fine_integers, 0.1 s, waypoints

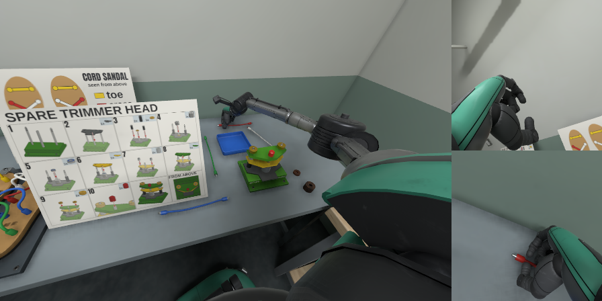R 678 -379 2, 9 22 -97, 92 -39 0, 3, tips 18 34 104, 18 60 106, 6 43 73, -10 40 65, -22 39 58. L 476 232 586, 76 0 -66, -66 0 -76, 15, tips 17 -25 107, 17 -68 108, 7 -43 75, -10 -40 66, -21 -39 60. Base. Head -30 38. Camera 126 -44 455, 60 -40 -70, -50 -86 6
67848,-37882,211,-24883,-16567,-3056,339,1773,3356,10429,1833,6046,10560,626,4345,7274,-1004,4013,6454,-2150,3924,5825,47587,23160,58562,-17138,17113,-7788,1519,1714,-2549,10656,1720,-6808,10771,653,-4328,7451,-991,-4012,6613,-2138,-3946,5953,0,0,0,-5309,6690

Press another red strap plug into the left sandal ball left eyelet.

67853,-37921,239,-24883,-16577,-3056,739,1728,3119,10608,1749,6324,10737,620,4345,7513,-1083,4015,6599,-2132,3977,5954,47571,23155,58564,-17070,17144,-7740,1534,1680,-2528,10661,1671,-6813,10764,652,-4329,7461,-996,-4027,6557,-2118,-3947,5957,2,-44,2,-5269,6645
